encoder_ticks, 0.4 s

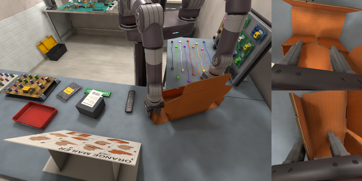R joints -3 70 18 76 14 17 -17, 478 -152 15, 0 7 -100, -10 99 7, 56. L joints -4 52 24 89 -1 15 -85, 449 162 86, 0 1 -100, 100 -1 0, 69. Torso joints 797. Base. Camera 837 -334 659, -65 14 -75, 23 97 -2
2015,2843,2250,2908,2211,2246,1860,56,2001,2639,2326,3057,2032,2218,1080,69,797,0,0,2048

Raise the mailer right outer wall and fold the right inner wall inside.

2019,2835,2265,2893,2311,2270,1763,55,2004,2660,2323,3040,2047,2226,1062,70,795,0,0,2048
